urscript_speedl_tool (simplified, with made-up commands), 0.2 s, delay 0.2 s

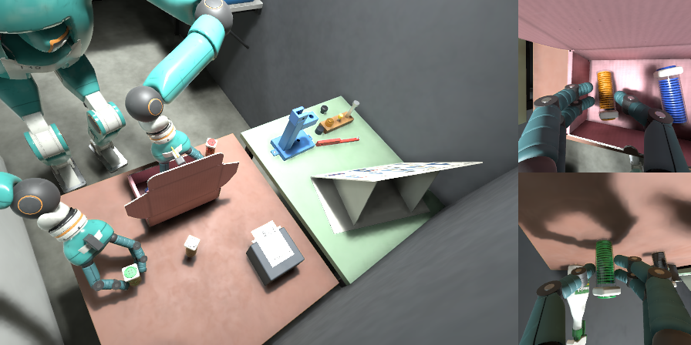R -122 682 148, 67 64 -37, 49 -1 87, 26, tips 0 -22 145, 12 21 147, -12 21 147. L -31 676 401, 42 89 -14, -80 30 -52, 29, tips 0 23 146, 12 -24 147, -12 -22 147. Base. Camera 727, 19 82 54, 97 -23 0

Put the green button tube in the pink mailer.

right: speedl(in_tool([-0.008, 0.001, -0.007, 0.00, 0.00, 0.00]), a=5)
right: rq_move(240)
right: set_thumb([0.000, 0.021, -0.009])
right: set_index([0.000, -0.011, -0.006])
right: set_middle([0.000, -0.008, -0.007])
left: speedl(in_tool([0.022, -0.050, -0.069, -0.24, 0.13, 0.55]), a=5)
left: rq_move(174)
left: set_thumb([0.000, 0.000, 0.000])
left: set_index([0.000, 0.000, 0.000])
left: set_middle([0.000, 0.000, 0.000])
set_base([0.000, 0.000, 0.00])
